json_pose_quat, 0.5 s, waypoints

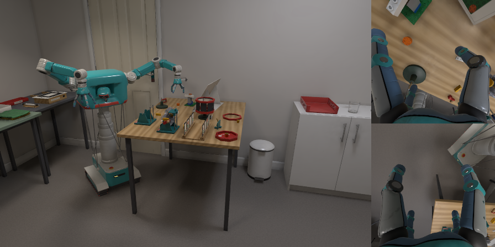R 475 -278 224, -1 0 -100, 0 100 0, 126, tips 0 -73 123, 72 0 123, 0 72 123, -72 0 123. L 343 620 171, 0 1 -100, 87 49 0, 108, tips 0 61 123, 96 0 108, 0 -61 123, -97 0 108. Base. Camera 2324 -721 714, -76 55 -34, 59 81 0
{"right": {"position": [0.475, -0.278, 0.224], "rotation": [0.003, -0.001, -1.000, 0.001], "gripper": 0.126, "thumb": [0.000, -0.073, 0.123], "index": [0.072, 0.000, 0.123], "middle": [0.000, 0.072, 0.123], "ring": [-0.072, 0.000, 0.123]}, "left": {"position": [0.343, 0.620, 0.171], "rotation": [0.003, -0.504, -0.864, -0.004], "gripper": 0.108, "thumb": [0.000, 0.061, 0.123], "index": [0.096, 0.000, 0.108], "middle": [0.000, -0.061, 0.123], "ring": [-0.097, 0.000, 0.108]}, "base": [0.000, 0.000, 0.000]}

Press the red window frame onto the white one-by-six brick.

{"right": {"position": [0.474, -0.278, 0.224]}, "left": {"position": [0.345, 0.592, 0.171], "rotation": [0.001, -0.504, -0.864, -0.002], "gripper": 0.109, "ring": [-0.097, 0.000, 0.109]}}
